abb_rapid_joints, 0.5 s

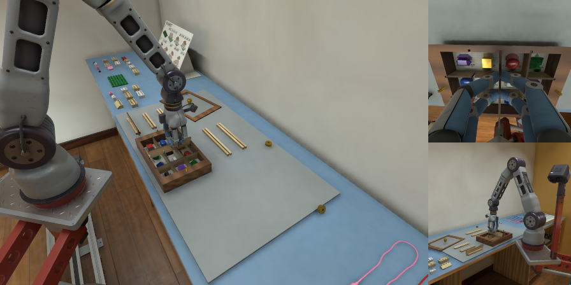R joints 49 21 130 2 32 83, 567 -301 848, -1 4 -100, -70 -72 -2, 0, tips 18 -5 146, 18 8 146, -18 6 146, -18 -7 146. Torso joints 345. Base. Camera -75 -573 1402, 76 15 -63, 19 -98 0
MoveAbsJ [49.4,21.0,129.5,1.8,31.6,83.1], vmax, fine, tool0;
g_MoveTo 0.0;
Set_thumb [18.4,-5.3,146.1];
Set_index [18.4,7.8,146.0];
Set_middle [-18.4,6.4,146.2];
Set_ring [-18.4,-6.9,145.9];
Set_torso [344.9];
Set_base [0.0,0.0,0.0];

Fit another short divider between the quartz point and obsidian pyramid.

MoveAbsJ [49.7,22.2,131.3,2.9,26.9,81.8], vmax, fine, tool0;
Set_thumb [18.8,21.5,128.4];
Set_index [18.4,-30.1,118.1];
Set_middle [-18.4,-30.8,119.0];
Set_ring [-18.4,30.0,119.0];
